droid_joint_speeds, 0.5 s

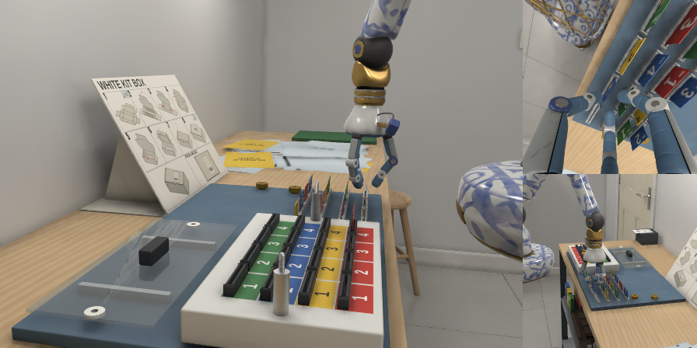R joints 15 29 -18 126 20 28 -49, 374 -187 76, 0 1 -100, 100 0 0, 28, tips 0 -22 147, 19 11 147, -19 11 147. Torso joints 521. Base. Camera 360 818 298, 21 -95 -21, -97 -22 2

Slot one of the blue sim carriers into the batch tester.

[0.06, 0.09, 0.06, 0.00, 0.05, -0.09, -0.05, 0.89, 0.000, 0.010, 0.000, -0.010, -0.006, 0.000, 0.011, -0.006, 0.000, 0.000, 0.000, 0.000, 0.000]
